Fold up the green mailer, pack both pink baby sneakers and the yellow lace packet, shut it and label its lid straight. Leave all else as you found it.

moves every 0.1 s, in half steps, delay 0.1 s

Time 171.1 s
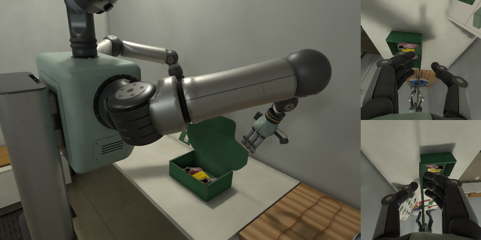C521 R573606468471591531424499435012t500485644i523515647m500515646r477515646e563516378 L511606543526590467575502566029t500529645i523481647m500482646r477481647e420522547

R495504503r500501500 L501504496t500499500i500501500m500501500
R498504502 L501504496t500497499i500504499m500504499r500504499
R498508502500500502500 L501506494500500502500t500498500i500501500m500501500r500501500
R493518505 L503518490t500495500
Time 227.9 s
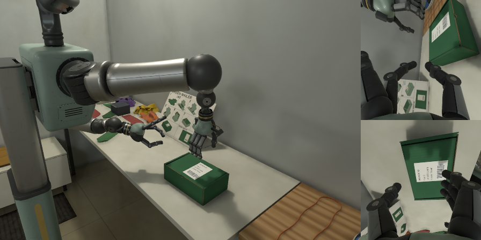C521 R531619480503600506419506441084t500448645i523549647m500550647r477550647e514525407 L479624511596522486475594477021t500520645i523398629m500481647r477399631e339618551

R528480425501532510500t500510500i500489500m500489500r500489500 Lt500512500m500489500
R528480431501532510500t500508500i500495500m500495500r500495500 Lt500512500m500488500
R527482435501530510500t500506500i500495500m500495500r500495500e483502459 Lt500513500m500488500
R527482433499530508500t500496500i500499500m500499500r500499500e483500461 Lt500510500m500490500
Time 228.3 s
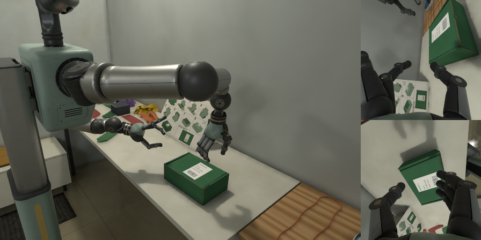C521 R538615464496600507408499462066t500457645i523541647m500541647r477541647e509526395 L480624511596522486475594477047t500533645i523398629m500468647r477399631e339618551

R527480433499530508500t500505499i500492499m500492499r500492499
R525482433501530510500t500502500i500498500m500498500r500498500
R525482433501528510500t500505499i500498500m500498500r500498500
R523484438499524508500t500502500i500502501m500502501r500502501
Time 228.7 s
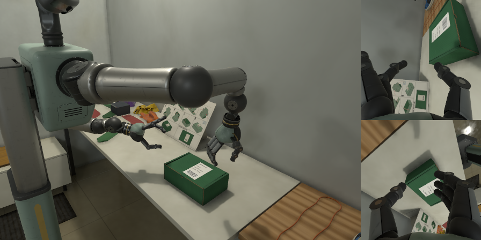C521 R544611449491599509402492484060t500459645i523537646m500537646r477537646e505528387 L479624511596522486475594477059t500539645i523398629m500462647r477399631e339618551

R519486452499522506500i500501500m500501500r500501500e490494485
R509490475i500501500
R501494492 L496498501
hold
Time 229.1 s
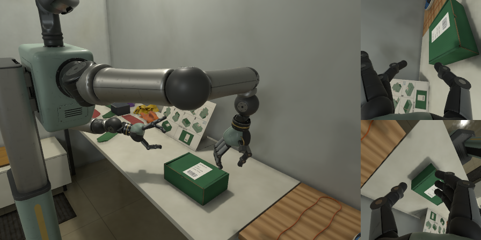C521 R547609443489599510401490493060t500460645i523538647m500538647r477538646e504527385 L479624511596522486475594477059t500539645i523398629m500462647r477399631e339618552

hold
hold
hold
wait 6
R496498499500502500500
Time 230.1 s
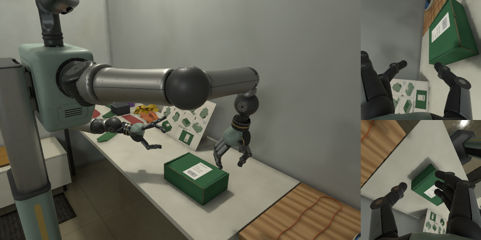C521 R547610443489599510401490493060t500460645i523538647m500538646r477538646e504527385 L479624511596522486475594477059t500539645i523398629m500462647r477399631e339618552

hold
hold
hold
hold
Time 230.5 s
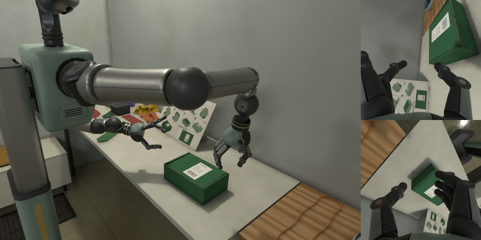C521 R547610443489599510401490494060t500460645i523538647m500538646r477538646e504527385 L479624511596522486475594477059t500539645i523398629m500462647r477399631e339618552

done
